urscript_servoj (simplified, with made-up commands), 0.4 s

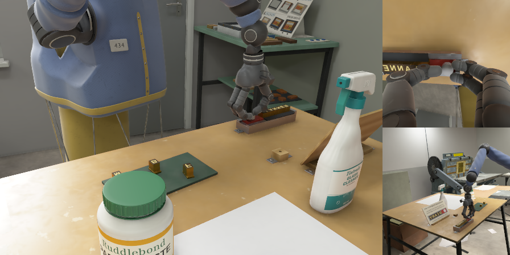R joints 126 7 -121 115 -47 20 -56, 612 128 47, 2 9 -100, -29 -95 -9, 17, tips 0 -20 158, 15 20 159, -15 19 161. Torso joints 588. Base. Camera 1165 -745 456, -62 67 -41, 72 69 2
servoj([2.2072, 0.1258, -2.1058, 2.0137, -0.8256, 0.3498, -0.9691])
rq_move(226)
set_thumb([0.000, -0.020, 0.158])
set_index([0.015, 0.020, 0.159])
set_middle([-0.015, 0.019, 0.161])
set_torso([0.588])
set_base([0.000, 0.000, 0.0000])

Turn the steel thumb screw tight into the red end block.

servoj([2.1381, 0.1590, -2.0269, 1.9988, -0.9336, 0.3319, -0.1953])
rq_move(252)
set_thumb([0.000, -0.015, 0.154])
set_index([0.015, 0.014, 0.157])
set_middle([-0.015, 0.012, 0.157])
set_base([0.000, 0.000, 0.0004])
